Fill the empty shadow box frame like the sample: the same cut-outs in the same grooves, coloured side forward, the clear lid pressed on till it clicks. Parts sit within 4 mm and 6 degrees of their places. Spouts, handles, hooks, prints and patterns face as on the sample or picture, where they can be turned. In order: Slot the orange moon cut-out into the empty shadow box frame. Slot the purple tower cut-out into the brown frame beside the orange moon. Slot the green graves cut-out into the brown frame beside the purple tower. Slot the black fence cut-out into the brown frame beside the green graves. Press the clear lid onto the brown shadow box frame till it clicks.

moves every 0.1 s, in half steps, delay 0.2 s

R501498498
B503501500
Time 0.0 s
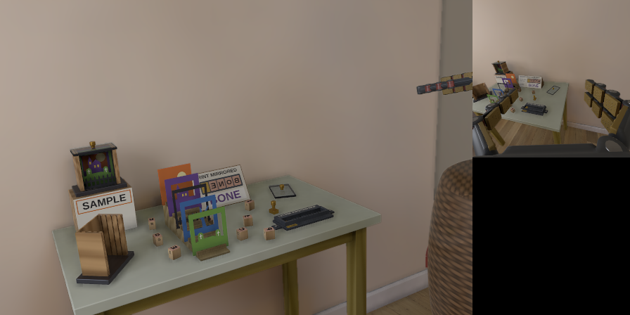C516 R620546532431521569571506570132e644435455

B509503500
B518506500
B528508500
R490498501 B537511500
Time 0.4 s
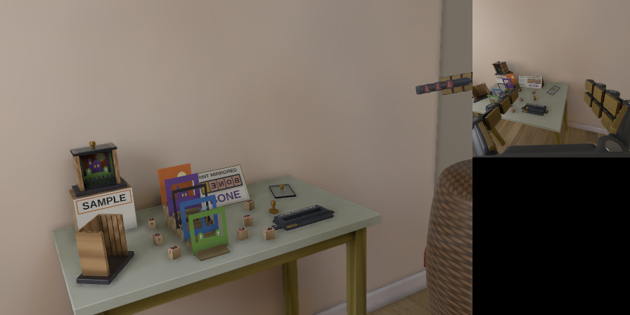C516 R618546532430521569571506570132e640435455

B543513500
B547515500
B550515500
B551515500
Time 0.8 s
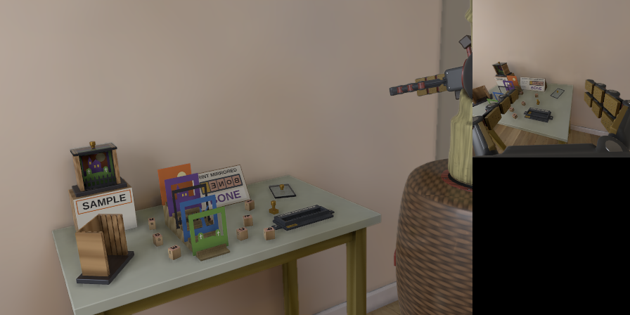C516 R600546536430521569571506570132e623435459

B549515500
B545514500
B540512500
R505496496 B533510500
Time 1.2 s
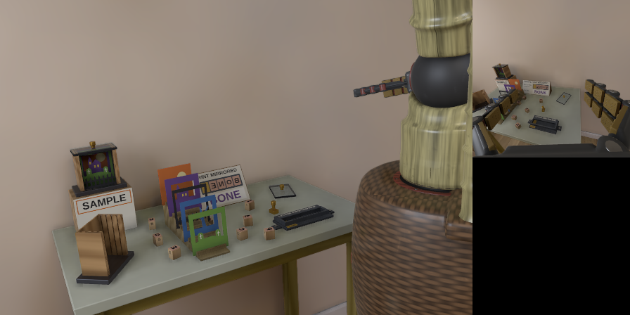C516 R579546540431522569571506570132e603435463

B524507500
B514504500
hold
hold
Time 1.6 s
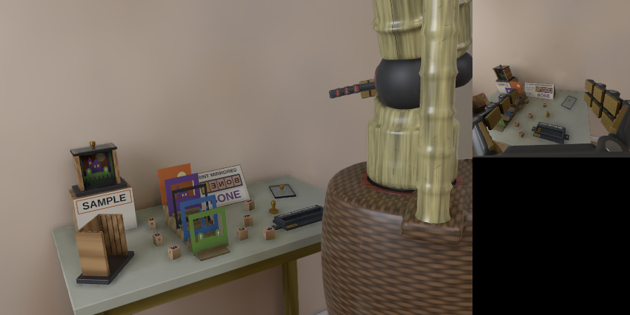C516 R569546542431522569571506570132e593434465

hold
hold
hold
hold
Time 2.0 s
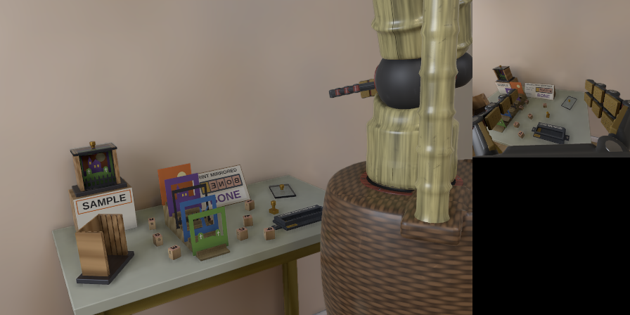C516 R569546542431521569571506570132e592435466

hold
hold
R484500501500496494460
R464504504499490488460
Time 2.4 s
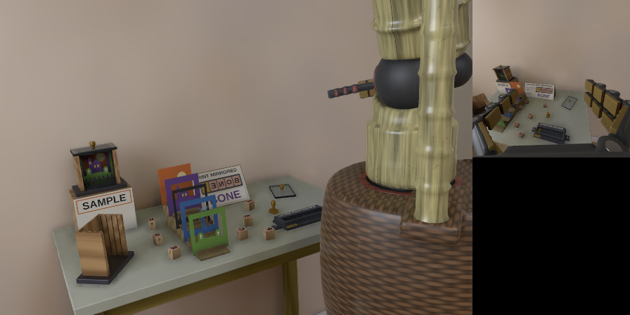C516 R569546542430521569571506570132e592435465

R436510508496484480460
R418514513497480474500
R406518513497476468500
R402516514497474468460
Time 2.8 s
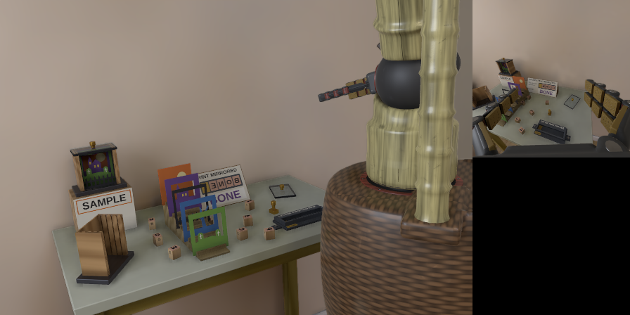C516 R558548544427531561564499577127e586433463

R402516514497474468460
R404516515497476468460
R406516515497476468460
R406516513495474468460
